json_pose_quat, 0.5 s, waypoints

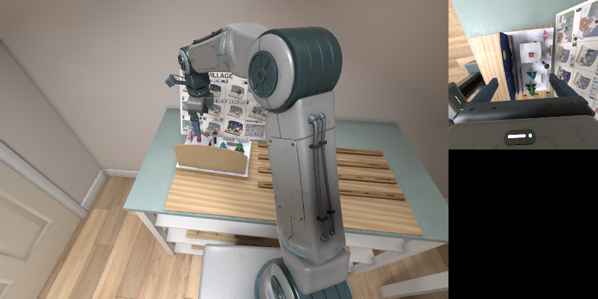R 540 261 1050, 1 0 -100, 99 -11 1, 110. Base. Camera 0 154 1543, 64 3 -77, 5 -100 0
{"arm": {"position": [0.540, 0.261, 1.050], "rotation": [0.003, 0.746, 0.666, 0.003], "gripper": 0.110}, "base": [0.000, 0.000, 0.000]}

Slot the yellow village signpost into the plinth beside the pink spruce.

{"done": true}
